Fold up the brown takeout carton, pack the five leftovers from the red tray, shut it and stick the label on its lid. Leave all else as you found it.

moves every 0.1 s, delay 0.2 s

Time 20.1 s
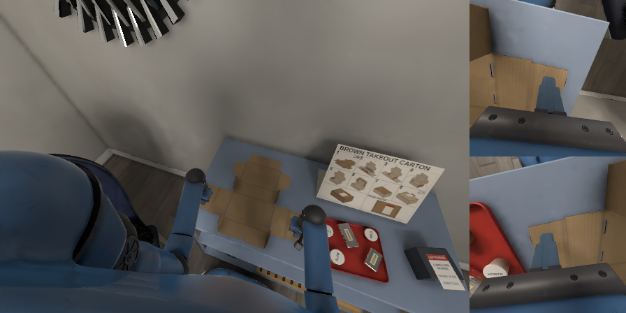C552 R578714309499600500406499533000e560652232 L459714351501600500406501533000e457652271 E520552

R521518510 L491518521
R509517507 L497517510
R501513503 L501513503
R495506502 L505507498
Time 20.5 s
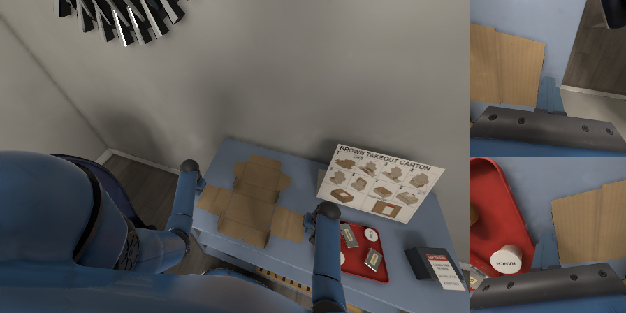C552 R588721314500600500406500533000e563651239 L454720361500600500406500534000e456650282 E520552

R492501502 L507501497
R492501502 L508500497
R494500502 L506499498
R496496502 L503495499
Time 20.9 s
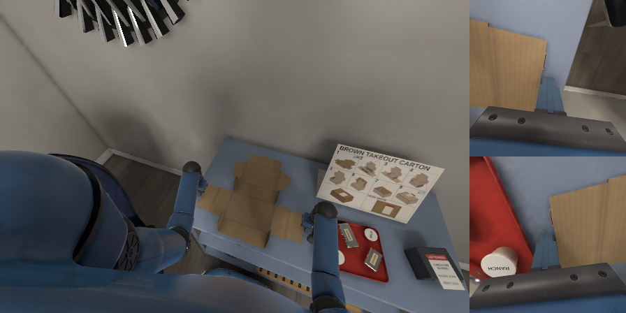C552 R586723315500600500406500533000e563651240 L457723361500600500406500533000e457650282 E520552

R496491502 L503490499
R495486502 L505487498
R494483502 L506485496
R492483503 L508484495
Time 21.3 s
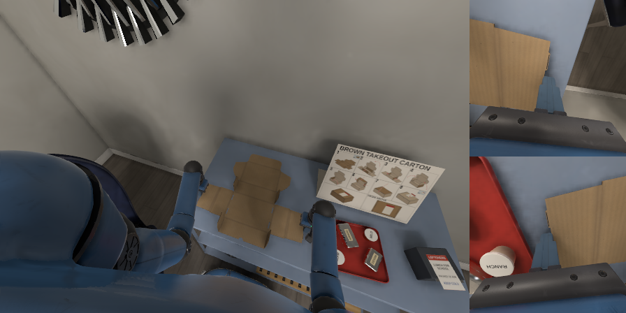C552 R585720315501600500406501533000e562651239 L457720361499600501406499533000e457650281 E520552

R491484503 L509485496
R490486504 L511487496
R490490504 L510491496
R502503499 L497505501
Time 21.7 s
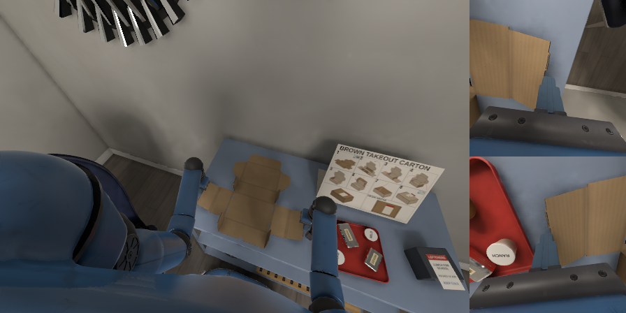C552 R583713316501600500406501533000e562651239 L460713360499600501406499533000e457651280 E520552

R515519495 L484520505
R514528496 L486528505
R506526499 L495526502
R498509500 L502509498
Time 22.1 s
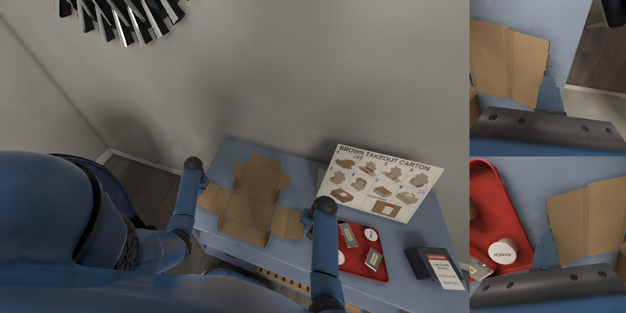C552 R586717315500600500406500533000e562651239 L457717361500600500406500533000e456650282 E520552

R492489502 L508489496
R487477504 L513477495
R482471506 L518472492
R475469508 L524470490499500499500
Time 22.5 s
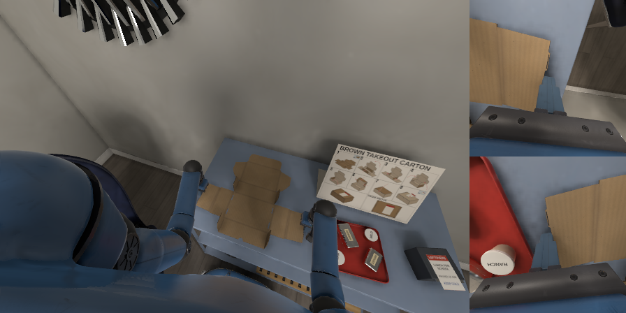C552 R585718316501600500406501533000e562651239 L458718360499600500406499533000e457651280 E520552

R469469511 L530470489
R464471513 L535472487
R459473515 L540474486
R457480515 L542480485
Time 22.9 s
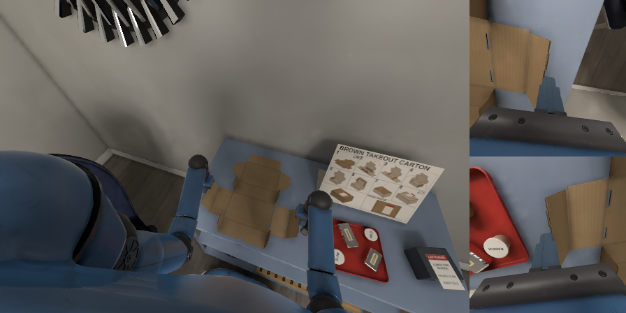C552 R574704319501600500406501533000e560651241 L469704357499600500406499533000e459651277 E520552

R458486514 L543486484
R459493514 L542493484
R460500514 L540500486
R462507514 L538507487
